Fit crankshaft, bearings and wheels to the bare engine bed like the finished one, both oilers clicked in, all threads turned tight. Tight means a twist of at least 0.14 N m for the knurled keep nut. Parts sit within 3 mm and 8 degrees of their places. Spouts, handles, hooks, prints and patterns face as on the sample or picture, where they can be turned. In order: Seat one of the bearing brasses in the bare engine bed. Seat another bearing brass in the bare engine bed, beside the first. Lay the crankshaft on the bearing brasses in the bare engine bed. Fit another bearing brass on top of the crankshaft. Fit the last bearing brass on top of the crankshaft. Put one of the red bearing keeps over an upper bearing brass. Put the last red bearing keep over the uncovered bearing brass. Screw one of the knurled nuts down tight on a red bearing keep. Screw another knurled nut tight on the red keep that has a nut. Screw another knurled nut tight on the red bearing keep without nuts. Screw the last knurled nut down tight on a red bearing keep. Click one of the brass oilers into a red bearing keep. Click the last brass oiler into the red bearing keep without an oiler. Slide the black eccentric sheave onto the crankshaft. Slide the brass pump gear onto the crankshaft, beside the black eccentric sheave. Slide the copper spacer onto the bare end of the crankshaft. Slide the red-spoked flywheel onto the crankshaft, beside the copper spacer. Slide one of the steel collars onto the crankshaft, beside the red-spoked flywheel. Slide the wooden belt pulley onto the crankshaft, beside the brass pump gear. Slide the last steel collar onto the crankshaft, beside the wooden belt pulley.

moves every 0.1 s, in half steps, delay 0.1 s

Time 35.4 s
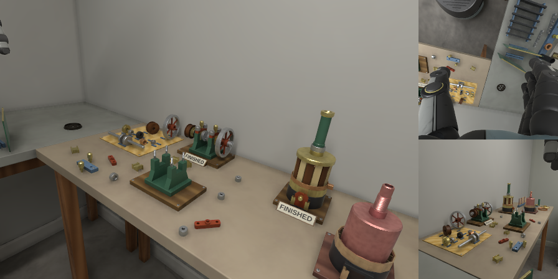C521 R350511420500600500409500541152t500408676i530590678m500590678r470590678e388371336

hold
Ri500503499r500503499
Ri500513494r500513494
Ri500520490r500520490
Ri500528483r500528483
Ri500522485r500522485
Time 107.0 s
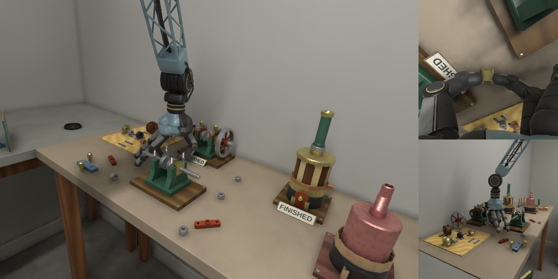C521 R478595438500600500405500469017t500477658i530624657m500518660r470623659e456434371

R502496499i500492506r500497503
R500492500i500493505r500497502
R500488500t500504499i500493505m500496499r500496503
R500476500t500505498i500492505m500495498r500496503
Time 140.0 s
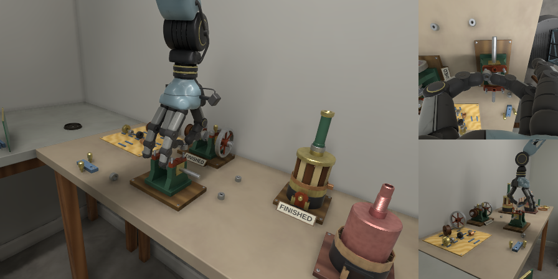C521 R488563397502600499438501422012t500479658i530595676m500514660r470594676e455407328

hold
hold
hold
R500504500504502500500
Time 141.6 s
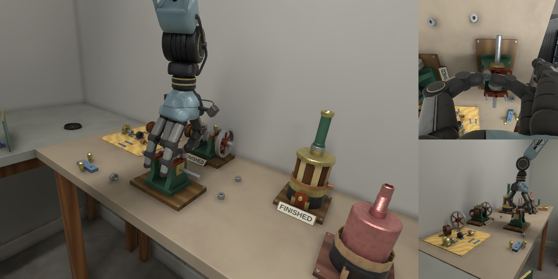C521 R488569398503600502439504421012t500479658i530595676m500514660r470594676e461411328

hold
hold
hold
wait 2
R500500500501544502500
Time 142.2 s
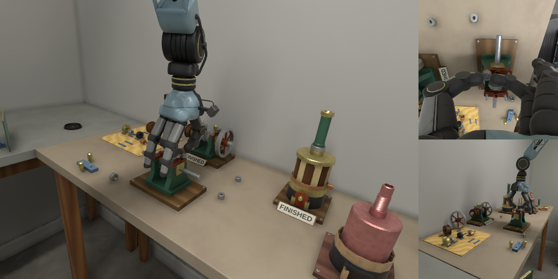C521 R488569398503600503439504421012t500479658i530595676m500514660r470594676e460411328

R499500503499586503500
R499500503499602503500
R501500502499606503500
R501500502500608504500
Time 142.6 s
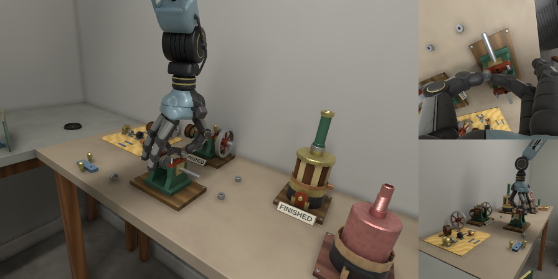C521 R488569398502600501413503451012t500479658i530595676m500514660r470594676e456409333

R502500504500606504500
R503500501501604502500
R503500501500602500500
R503500501500602500500
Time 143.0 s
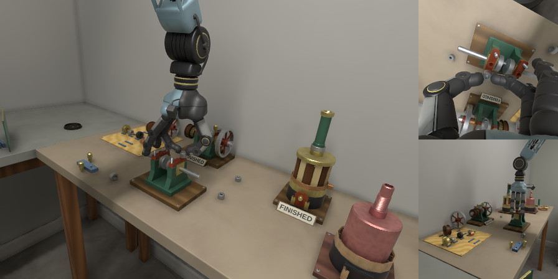C521 R488569399500600500408500538012t500479658i530595676m500515661r470594676e450408339

R503500501500602500500
R504500500500600500500
R504500500497598499500
R504500500495596498500
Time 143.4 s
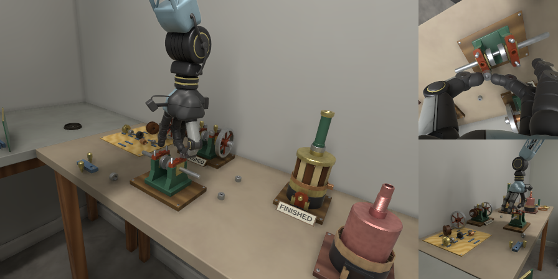C521 R489569399500600500451500587012t500480658i530595676m500515661r470594676e443408346

R504502500491596500500e465510548
R504502500489596501500
R505502497492600502500
R504502495496606502500
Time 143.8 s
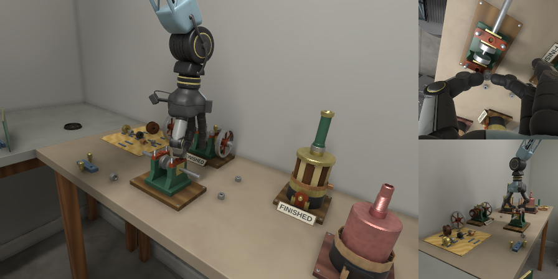C521 R489569399498600495531506595011t500479658i530595676m500514661r470594676e436410355

R503500494501608497500
R502500495504608491500
R500500496506606490500
R500500496502602492500
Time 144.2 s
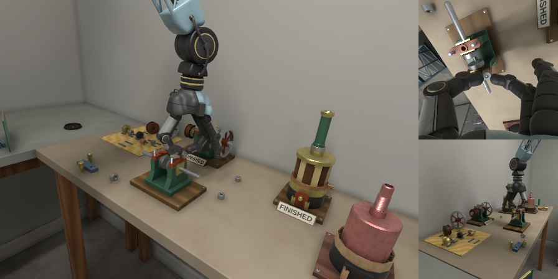C521 R490569399497600497590504543011t500479658i530595676m500514661r470594676e431411360

R500500496500600496500
R500502496499600498500
R500502496499602498500
R499502498499602498500e458518541
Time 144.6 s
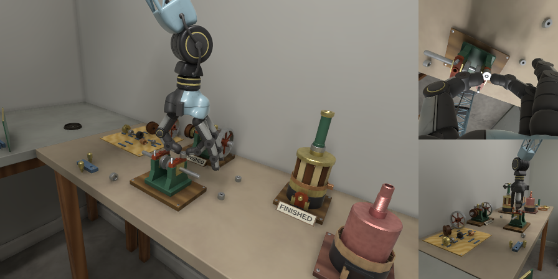C521 R490569398499600500595501468011t500479658i530595676m500514661r470594676e423412365

R499502498500600500500m500494497
R499502498500600500500
R499502498498600501500
R500502500498600501500
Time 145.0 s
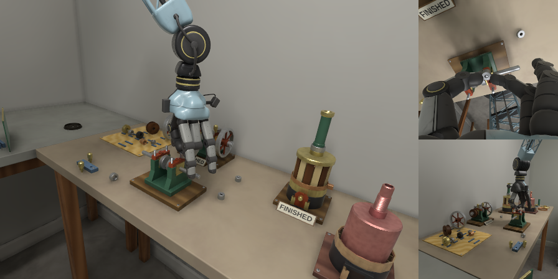C521 R489569398500600501546501411011t500478658i530595676m500513661r470594676e415415373

R500502500498598501500
R500502500499596498500e458534541
R500502500499594498500
R500502500500594500500
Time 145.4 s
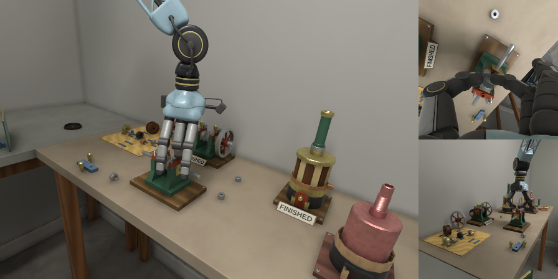C521 R489569398500600500474500403011t500479658i530595676m500513661r470594676e406421381

R502502499498592501500
R502502499498592501500
R502502499500568500500
R502502499500530500500
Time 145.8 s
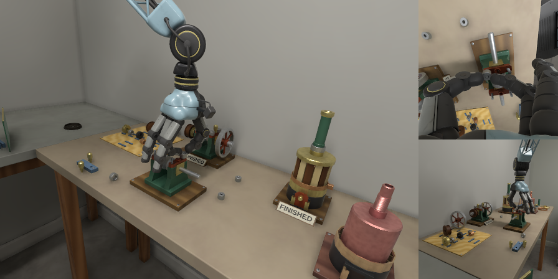C521 R489569398500600500418500443011t500479658i530595676m500514661r470594676e399428388

hold
hold
R500500500500500500500
hold
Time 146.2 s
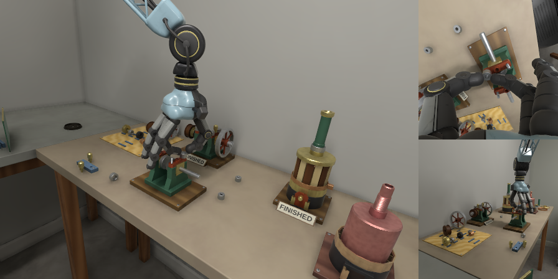C521 R489569398500600500411500455011t500479658i530595676m500514661r470594676e397429390

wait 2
Rm500494497
Rt500501499m500498499
Rt500499500m500501500
hold
Rt500498500m500501500
Ri500502499m500502500r500502499
Ri500515492m500504500r500515492
Rt500501500i500517491r500517491
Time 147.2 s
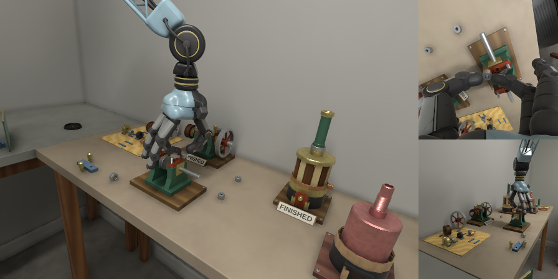C521 R489569399500600500411500455014t500478658i530595676m500515661r470595676e397429390

R500500500500496500500i500516490m500502499r500516490
R502500499500466500500t500498500i500514490m500504499r500515489
R503498496500430500500i500512491r500513490
R503498496500412500500i500509492r500509494
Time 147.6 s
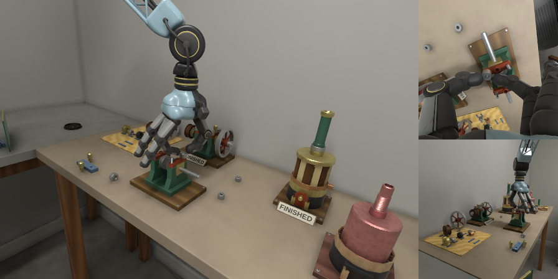C521 R489569399500600500416500446017t500478658i530615665m500519660r470614665e398428389

R502498499500406500500i500505496r500505496
R500500500500404500500i500503497r500502498
R502498499500404500500i500505496
R504498498500404500500
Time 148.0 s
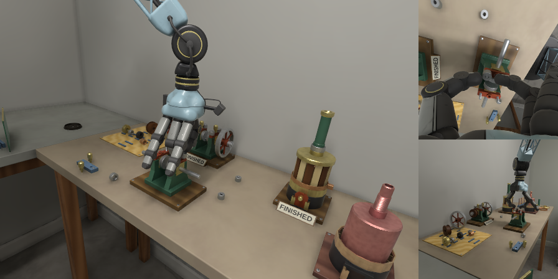C521 R489569398500600500470500405022t500476658i530621660m500522660r470623658e406421381

R503498501500402500500i500503497r500501499e533478469
R503500501500400500500i500501499
R501500502500400500500
R500500500500400500500
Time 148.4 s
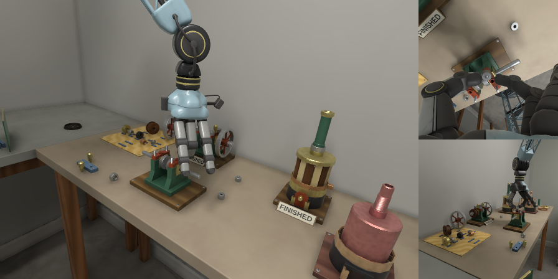C521 R490569398500600500542500409022t500476658i530625657m500522660r470624657e414416374

R501498502500400500500
R501498502501400502500
R503498501501400502500
R503500501501400502500
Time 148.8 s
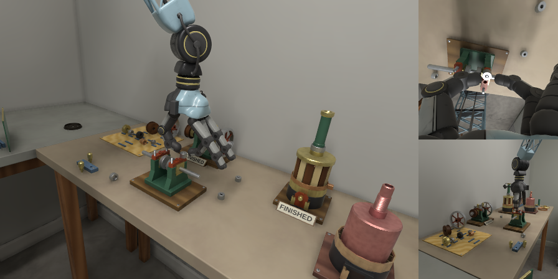C521 R490569399500600499593500464022t500476658i530625657m500522660r470625657e422412366

R499500503500398504500
R499500503498398508500
R501502502494396510500
R498502501495392507500
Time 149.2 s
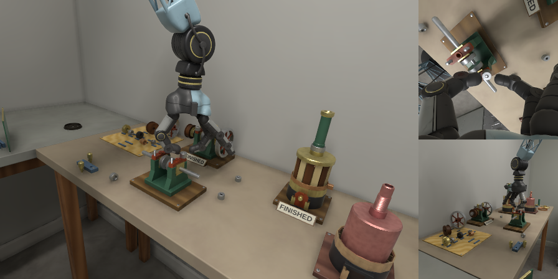C521 R490569399497600498592503539022t500476658i530625657m500522660r470625657e430410360

R496500502497392504500
R496498500503396501500
R497498499508400498500
R499500498509404500500
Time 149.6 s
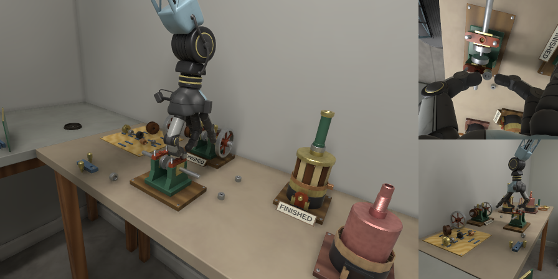C521 R489569399497600494544507589022t500476658i530625657m500522660r470625657e436410355

R499498498509404500500e525490462
R497500499507404501500
R497500499503402501500
R499500498500400500500
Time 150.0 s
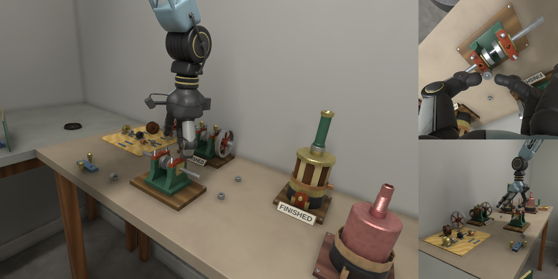C521 R489569399501600500464500593022t500476658i530625657m500522660r470625657e442408347

R499500498500400500500
R498500496500400500500
R498500496500400500500
R499500498498400501500
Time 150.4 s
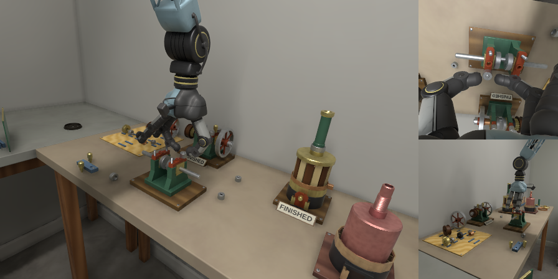C521 R488569399501600500414501551022t500476658i530625657m500522660r470625657e449408340

R499500498498400501500
R501500497500398500500
R501500497501398502500t500504500m500497500
R501502497500400500500t500505500m500495500
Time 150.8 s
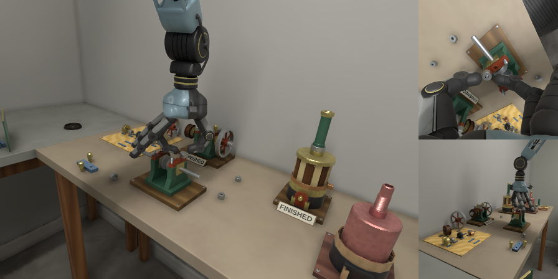C521 R488569398500600500405500468022t500476658i530625657m500522660r470625657e456410333

R502504499500416500500t500505500m500495500
R500502500500454500500t500499500m500495500
Rm500495500
Rm500495500
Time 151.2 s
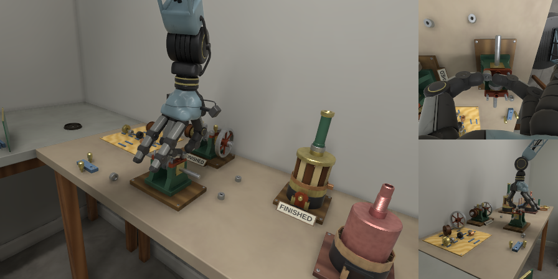C521 R489569398500600500439500421014t500479659i530625657m500517660r470625657e463412327

Rm500495500
R500500500500514500500t500501499m500499499
R501500502500552500500t500503499i500497503m500497498r500498502
R499500503500586500500t500505498i500493506m500494496r500495505
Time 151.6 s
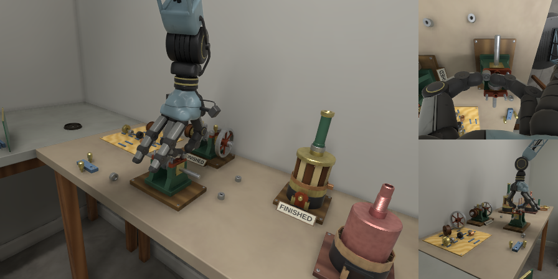C521 R488569398500600500438500422012t500478658i530625657m500513661r470625657e463412328

R499500503500600500500i500493506r500493506e460488535
R499500503500602500500t500505498i500492506m500492496r500492506
R499500503500600500500i500492506r500492506
R502500504500600500500i500492506r500492506
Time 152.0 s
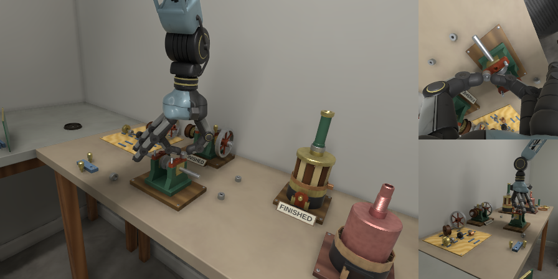C521 R488570398500600500404500473012t500479658i530619662m500514660r470619662e455410335

R502500504500602500500i500492505r500492505
R502500504500602500500i500492505r500492505
R504500503500600500500i500492505r500492505
R504500503500600500500i500492505r500492505
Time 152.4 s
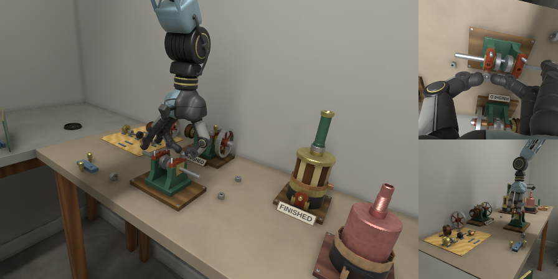C521 R488570399500600500417500556012t500479658i530608670m500514661r470608669e448408341

R505500502499600498500i500493504r500492505
R505500502496598497500i500496502r500493504
R505500502495598498500e463506545
R506502499491596500500i500498501r500498501
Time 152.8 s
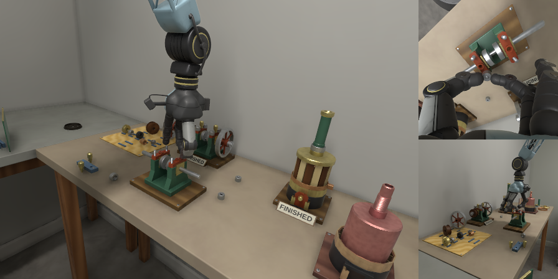C521 R488570399500600499477501597012t500479658i530600675m500514661r470599675e441408348

R506502499489596501500
R505502497492600502500
R504502495498606501500
R503502494501608497500
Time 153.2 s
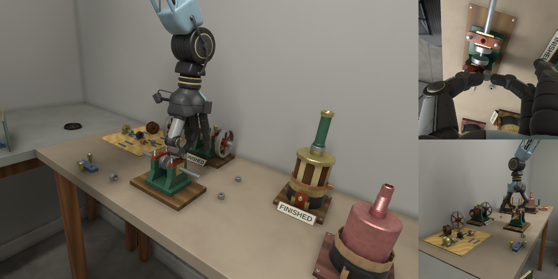C521 R489570400497600494549507587012t500479659i530598675m500514660r470597676e435411357

R503500494503608494500
R501500493504606491500
R501500493502602492500
R499500494500602496500
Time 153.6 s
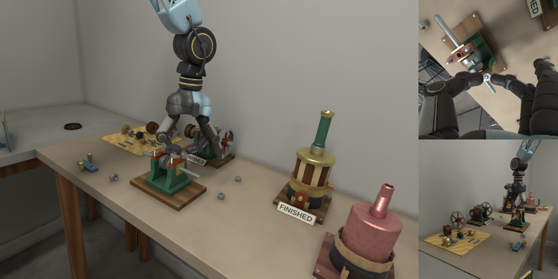C521 R490569399497600499594503534012t500479659i530598675m500514660r470597676e429411361

R500502496499602498500e457514539
R500502496499600498500
R498502496497600499500
R498502496498600501500
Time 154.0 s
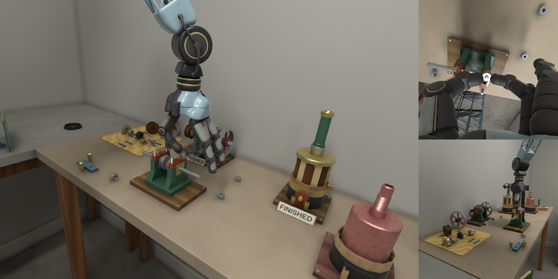C521 R490569399500600500587500451012t500479658i530598675m500514661r470597676e420413368

R498502496500600500500
R498502496500602500500
R497502499500600500500
R497502499498598501500
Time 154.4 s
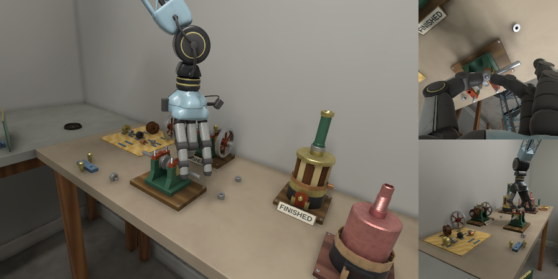C521 R490569398500600501528501404012t500479658i530598675m500514661r470597676e413417375

R497502499498596501500
R498502501498594501500
R498502501499592498500e460534540
R498502501499592498500
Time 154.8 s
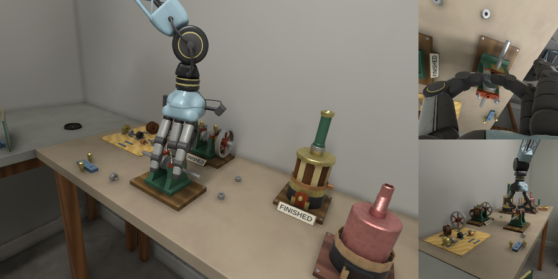C521 R489569398499600500465500406012t500479658i530598675m500514661r470597676e405423383

R499502503500592500500
R501502502500568500500
R501502502498530501500
hold
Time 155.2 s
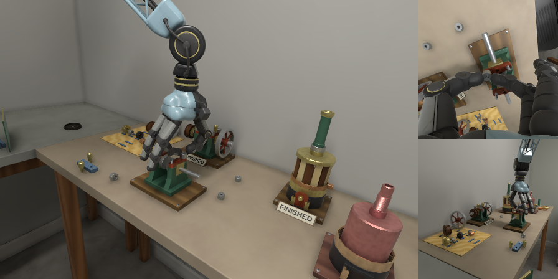C521 R489569398500600501412501452012t500479658i530598675m500514661r470597676e398429390

hold
R500500500500500500500
hold
hold
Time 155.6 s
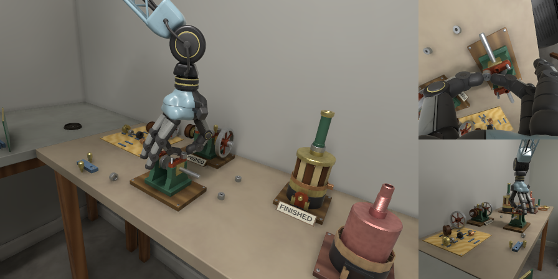C521 R489569398500600500411500455012t500479658i530598675m500514661r470597676e397430390

hold
Rt500504498i500499500m500494497r500499500
Rt500501499m500498499r500499500
Rt500499500i500501500m500501500r500501500
Ri500501500r500501500
Rt500498500
Rt500497500i500508495m500505500r500509495
Rt500499500i500514491m500504500r500515491
Rt500501500i500516490r500516490
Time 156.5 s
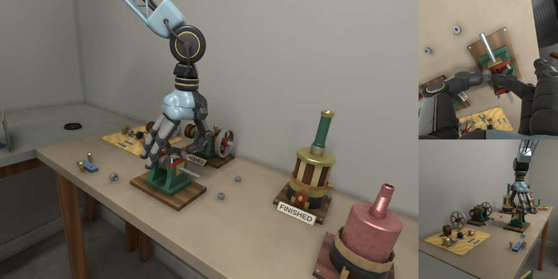C521 R489569398500600500411500455014t500478658i530598675m500515661r470598676e397430390

R500500500500496500500i500516489r500514490
R502498499500468500500t500499500i500513490m500503500r500513490
R502498499500436500500i500509493r500510492
R504496498502418499500i500505495
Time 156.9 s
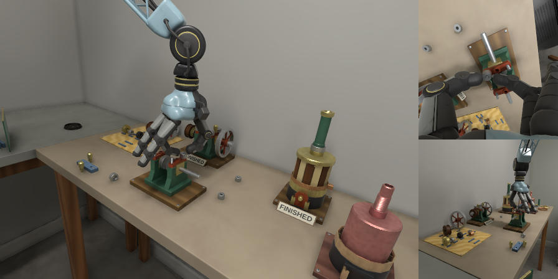C521 R489569398500600500415500447018t500478658i530619662m500519661r470618663e398429389

R502498499502412499500i500503498m500501499r500503497
R502498499500408500500
R502500499500406500500
R502500499500406500500
